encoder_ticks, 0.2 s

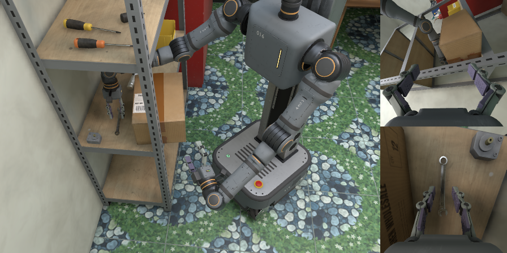R joints 35 31 53 40 -87 109, 585 -434 645, 17 22 -96, 80 -60 0, 40. L joints 31 -2 35 92 -107 -42, 472 -22 713, -27 -95 18, 28 -26 -93, 106. Torso joints 550. Camera 940 591 1812, -38 -50 -78, -78 63 -2
2450,2402,2647,2507,1061,3285,40,2401,2023,2442,3096,834,1568,106,550

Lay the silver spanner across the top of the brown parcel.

2451,2396,2626,2503,1079,3274,40,2401,2023,2442,3096,834,1568,106,550
